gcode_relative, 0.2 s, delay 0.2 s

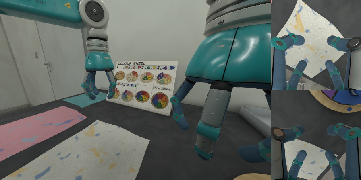R 270 -117 148, 0 0 -100, -62 78 0, 54, tips 0 -34 123, 33 0 123, 0 34 123, -34 0 123. L 465 86 151, 0 0 -100, 80 -61 0, 53, tips 0 33 123, 33 0 123, 0 -33 123, -33 0 123. Base. Camera 171 -4 242, 96 -6 -27, -7 -100 0

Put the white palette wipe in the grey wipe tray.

T1 G91 G1 X0.5 Y0.0 Z-0.2 A0.0 B0.0 C0.0 S53.4
T2 G91 G1 X0.5 Y0.0 Z-0.3 A0.0 B0.0 C0.0 S52.7
M100 (base) 4.4 -3.4 4.0
